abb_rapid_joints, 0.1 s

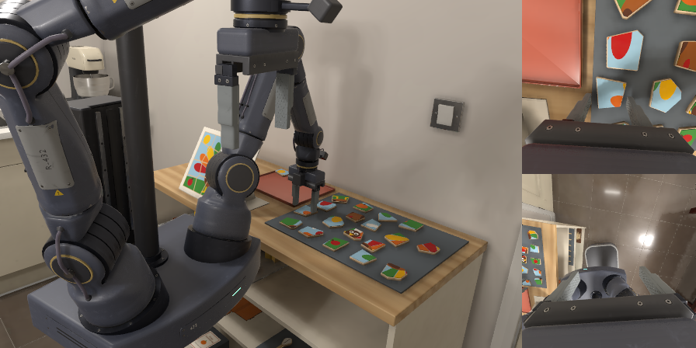R joints -24 11 16 67 -20 115 34, 354 -129 453, 0 0 -100, 0 -100 0, 110. L joints 54 10 -31 119 5 32 -11, 100 526 35, 0 0 -100, 97 -23 0, 64. Torso joints 535. Base. Camera 644 -571 587, -51 79 -35, 84 55 2
T_ROB_R: MoveAbsJ [-24.3,11.1,16.5,66.8,-20.0,114.8,34.4], vmax, fine, tool0;
T_ROB_R: g_MoveTo 110.0;
T_ROB_L: MoveAbsJ [53.9,9.9,-31.1,119.5,5.3,32.2,-11.2], vmax, fine, tool0;
T_ROB_L: g_MoveTo 64.2;
Set_torso [534.5];
Set_base [0.0,0.0,0.0];

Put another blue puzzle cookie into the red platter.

T_ROB_L: MoveAbsJ [53.8,9.9,-31.0,119.6,5.4,32.2,-11.1], vmax, fine, tool0;
